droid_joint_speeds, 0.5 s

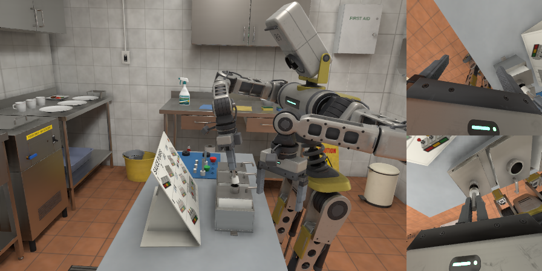R joints 102 -6 -103 77 -63 75 104, 368 124 220, -19 11 -98, -46 -89 -1, 11. L joints 124 93 -119 126 -88 95 66, 310 380 233, 1 0 -100, 55 -84 0, 110. Torso joints 466. Base. Camera 629 1033 607, -16 -94 -29, -99 16 2

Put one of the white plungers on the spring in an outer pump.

[-0.04, 0.00, -0.03, -0.02, -0.02, -0.03, -0.02, 1.00, 0.00, 0.00, 0.00, 0.00, 0.00, 0.00, 0.00, 0.00, 0.000, 0.000, 0.000, 0.000]
